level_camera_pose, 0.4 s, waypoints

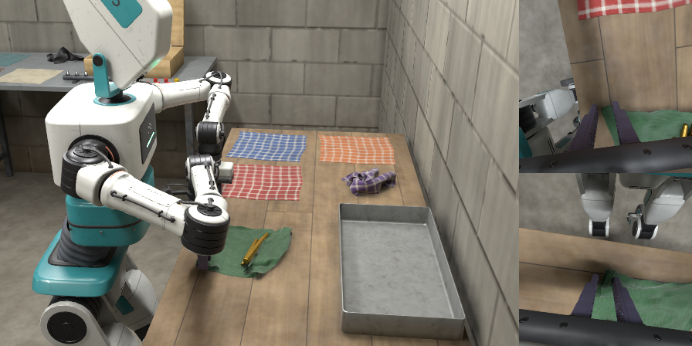R -141 852 1354, 0 100 0, 10 0 99, 30. L -140 851 1590, 0 100 0, 100 0 -10, 30. Base. Camera 876, 0 41 91, 100 0 0
R465713589500600500510500599030 L465713647500600500600500490030 B500500500

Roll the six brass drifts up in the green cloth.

R465711588500600500510500599034 L465711648500600500599500490034
